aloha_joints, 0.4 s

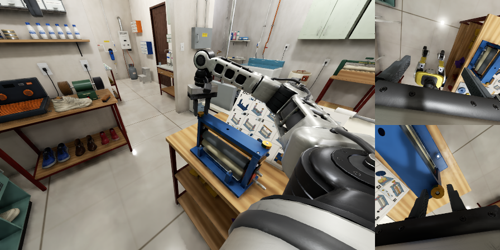R joints 83 68 -65 88 87 -109 -138, 443 -416 229, -1 1 -100, 39 92 0, 40. L joints 151 -5 -127 42 -22 113 -139, 403 16 531, 0 0 -100, 0 -100 0, 110. Torso joints 463. Base. Head -40 34. Camera 108 -57 495, 63 -53 -56, -64 -77 0
[2.629, -0.091, -2.215, 0.739, -0.385, 1.980, -2.421, 1.00, 1.445, 1.179, -1.136, 1.538, 1.523, -1.894, -2.401, 0.36, 0.463, 0.000, 0.000, 0.000, -0.698, 0.600]

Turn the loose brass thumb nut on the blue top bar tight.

[2.628, -0.091, -2.215, 0.739, -0.386, 1.980, -2.421, 1.00, 1.445, 1.179, -1.135, 1.537, 1.522, -1.893, -2.419, 0.28, 0.463, 0.000, 0.000, 0.000, -0.697, 0.600]
